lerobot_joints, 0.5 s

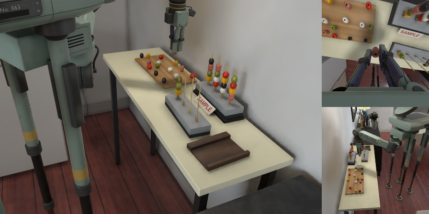R joints -50 113 72 105 63 100 -44, 660 -64 201, 0 1 -100, -30 -95 -1, 20. Torso joints 597. Base. Camera -249 -710 598, 67 52 -53, 63 -78 4
{"j1.pos": -49.7, "j2.pos": 113.4, "j3.pos": 72.1, "j4.pos": 104.7, "j5.pos": 62.8, "j6.pos": 100.2, "j7.pos": -43.8, "grip.pos": 17, "t1.pos": 597.1, "forward.pos": 0.0, "left.pos": 0.0, "turn_left.pos": 0.0}

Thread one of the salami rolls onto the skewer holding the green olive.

{"j1.pos": -43.6, "j2.pos": 116.6, "j3.pos": 63.5, "j4.pos": 111.0, "j5.pos": 54.6, "j6.pos": 102.4, "j7.pos": -49.2, "grip.pos": 16, "t1.pos": 596.4, "forward.pos": 0.0, "left.pos": 0.0, "turn_left.pos": 0.0}
